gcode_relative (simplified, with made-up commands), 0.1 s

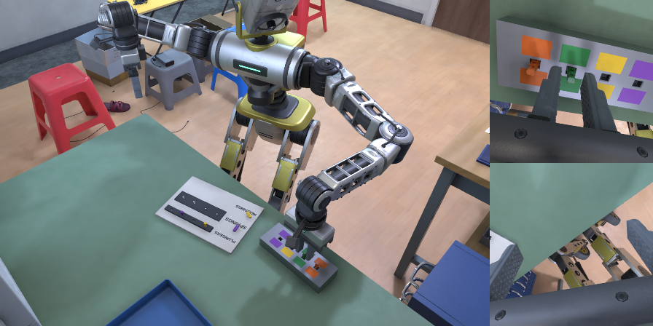R 327 -270 256, 0 0 -100, -68 -74 0, 110. L 495 367 58, 0 0 -100, -30 -95 0, 22. Base. Camera 1056 519 879, -64 -36 -68, -49 87 -1

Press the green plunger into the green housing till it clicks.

T2 G91 G1 X-2.4 Y-6.3 Z8.3 A0.4 B-0.3 C-3.1 S22.0
